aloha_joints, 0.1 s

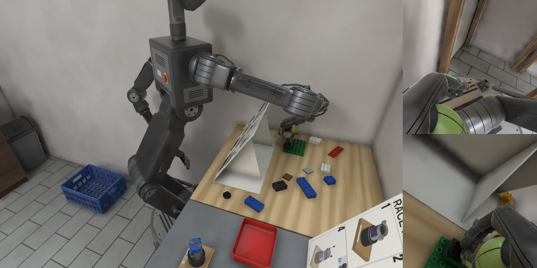R joints 69 53 -92 79 115 -78 -108, 415 -285 827, 3 -5 -100, -59 80 -5, 0, tips 15 41 122, 23 55 124, 6 57 124, -10 40 65, -21 39 58. L joints -37 25 -28 68 130 -33 -81, -9 111 556, -35 -70 -63, -94 27 21, 96, tips 15 12 123, 21 -106 124, 4 -106 125, -12 -107 122, -28 -104 102. Torso joints 451. Base. Camera -365 -948 1464, 37 76 -53, 89 -46 -4
[-0.648, 0.433, -0.489, 1.182, 2.273, -0.573, -1.416, 1.00, 0.015, 0.012, 0.123, 0.021, -0.106, 0.124, 0.004, -0.106, 0.125, -0.012, -0.107, 0.122, -0.028, -0.104, 0.102, 1.205, 0.924, -1.606, 1.375, 2.009, -1.360, -1.894, 0.00, 0.015, 0.041, 0.122, 0.023, 0.055, 0.124, 0.006, 0.057, 0.124, -0.010, 0.040, 0.065, -0.021, 0.039, 0.058, 0.451, 0.000, 0.000, 0.000]

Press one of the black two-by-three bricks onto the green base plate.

[-0.648, 0.433, -0.489, 1.182, 2.273, -0.572, -1.416, 1.00, 0.015, 0.012, 0.123, 0.021, -0.106, 0.124, 0.004, -0.106, 0.125, -0.013, -0.107, 0.122, -0.028, -0.104, 0.102, 1.192, 0.916, -1.606, 1.359, 2.006, -1.353, -1.906, 0.00, 0.016, 0.048, 0.120, 0.023, 0.051, 0.123, 0.006, 0.053, 0.123, -0.010, 0.040, 0.062, -0.021, 0.039, 0.056, 0.451, 0.000, 0.000, 0.000]
